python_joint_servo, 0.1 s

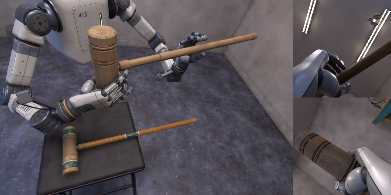R joints 6 37 4 106 144 -56 11, 393 -138 967, -28 90 32, 95 22 22, 34, tips 15 28 122, 20 94 126, 3 59 124, -12 74 122, -28 103 103. L joints 39 35 -54 82 -124 -81 162, 514 151 999, 75 -24 62, 58 -19 -79, 34, tips 15 -22 125, 21 -72 126, 4 -71 125, -12 -72 121, -27 -74 109. Torso joints 403. Camera 671 -355 1245, -38 56 -73, 75 66 12
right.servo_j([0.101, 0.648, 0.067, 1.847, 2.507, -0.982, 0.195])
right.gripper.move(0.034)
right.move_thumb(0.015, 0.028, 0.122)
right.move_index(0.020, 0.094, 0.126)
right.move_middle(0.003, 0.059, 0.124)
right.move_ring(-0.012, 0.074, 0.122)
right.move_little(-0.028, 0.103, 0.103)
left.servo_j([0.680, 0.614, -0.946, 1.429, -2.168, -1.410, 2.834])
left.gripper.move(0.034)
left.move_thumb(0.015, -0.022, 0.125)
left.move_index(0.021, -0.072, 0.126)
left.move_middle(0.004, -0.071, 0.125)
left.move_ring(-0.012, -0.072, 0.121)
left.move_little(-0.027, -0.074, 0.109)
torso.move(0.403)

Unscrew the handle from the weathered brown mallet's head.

right.servo_j([0.102, 0.639, 0.067, 1.846, 2.511, -0.984, 0.187])
right.gripper.move(0.020)
right.move_thumb(0.013, 0.043, 0.119)
right.move_index(0.022, 0.087, 0.127)
right.move_middle(0.004, 0.050, 0.121)
left.servo_j([0.680, 0.615, -0.947, 1.430, -2.169, -1.410, 2.834])
left.move_little(-0.028, -0.073, 0.109)
